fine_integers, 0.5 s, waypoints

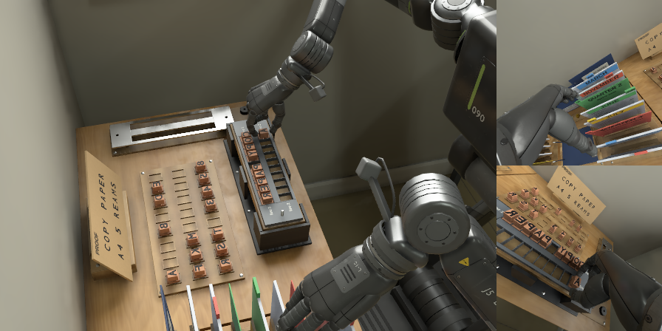R 393 -334 92, 0 -1 -100, 99 -13 0, 15, tips 16 27 124, 16 69 125, 7 45 62, -10 43 56, -22 42 51. L 551 229 325, -1 0 -100, -100 0 1, 96, tips 15 12 123, 21 -106 124, 4 -106 125, -13 -107 122, -28 -104 102. Base. Camera 777 508 1015, -25 -61 -75, -93 37 1
39269,-33415,9172,23582,20716,-117,1523,1569,2653,12414,1552,6884,12540,653,4468,6247,-985,4312,5611,-2188,4167,5132,55077,22891,32464,22184,-22181,-47,9600,1510,1201,12308,2107,-10565,12424,401,-10619,12530,-1251,-10691,12154,-2810,-10437,10222,0,0,0

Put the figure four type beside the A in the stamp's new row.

44068,-31526,12467,23576,20720,-107,1370,1469,2653,12415,1507,6772,12525,653,4295,7082,-976,4029,6184,-2107,3878,5698,55028,22874,32496,22181,-22178,-43,9600,1510,1201,12308,2107,-10565,12424,401,-10619,12530,-1251,-10691,12154,-2810,-10437,10222,4,0,0
